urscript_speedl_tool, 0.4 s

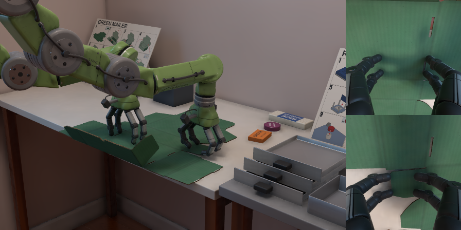R 76 585 1368, -7 99 7, -73 -10 68, 40, tips 18 -30 132, 18 27 131, -18 26 131, -18 -29 131. L -151 577 1480, 1 100 0, -73 1 68, 88, tips 19 52 147, 18 -51 147, -18 -52 147, -18 53 147. Base. Camera 1373, 0 33 95, 100 1 0

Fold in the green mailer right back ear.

speedl(in_tool([-0.001, 0.046, -0.081, 0.00, 0.00, 0.00]), a=5) # right
rq_move(207) # right
set_thumb([0.000, 0.007, -0.002]) # right
set_index([0.000, 0.000, 0.000]) # right
set_middle([0.000, 0.000, 0.000]) # right
set_ring([0.000, 0.003, -0.002]) # right
speedl(in_tool([0.000, -0.001, 0.000, 0.00, 0.00, 0.00]), a=5) # left
rq_move(64) # left
set_thumb([0.000, 0.000, 0.000]) # left
set_index([0.000, 0.000, 0.000]) # left
set_middle([0.000, 0.000, 0.000]) # left
set_ring([0.000, 0.000, 0.000]) # left
set_base([0.000, 0.000, 0.000])
